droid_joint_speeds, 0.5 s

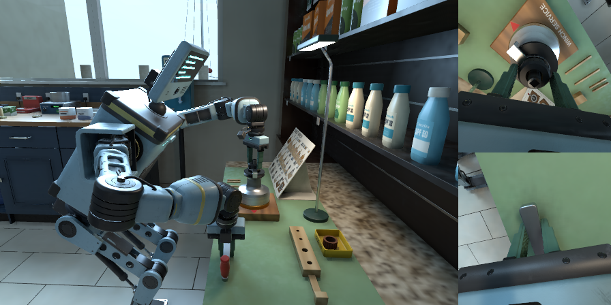R joints 124 70 -104 117 -93 70 -42, 449 -324 18, 1 14 -99, 100 -1 1, 22. L joints 140 9 -93 78 105 -92 103, 547 -1 209, 0 -1 -100, -56 83 0, 55. Torso joints 264. Base. Camera 480 -1055 559, -3 96 -28, 100 4 1

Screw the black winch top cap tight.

[0.00, 0.00, 0.00, 0.00, 0.00, 0.00, 0.00, 1.00, 0.05, 0.00, -0.06, 0.01, 0.05, 0.04, 1.07, 0.87, 0.000, 0.000, 0.000, 0.000]
